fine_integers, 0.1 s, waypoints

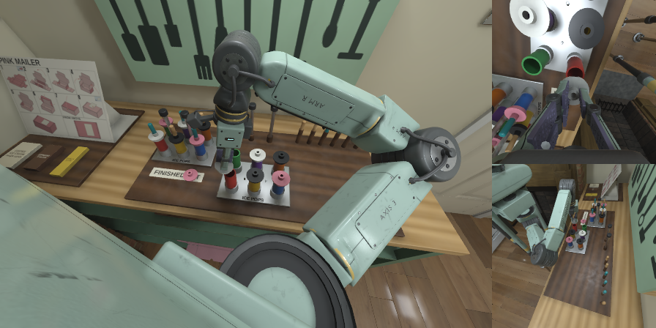R 449 207 171, -9 16 -98, -86 -51 0, 15. Base. Head 26 52. Camera 224 33 514, 55 27 -79, 44 -90 0
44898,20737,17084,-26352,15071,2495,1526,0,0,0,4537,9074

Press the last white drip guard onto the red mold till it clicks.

46602,17402,16534,-26176,14720,3351,48,0,0,0,4502,9064
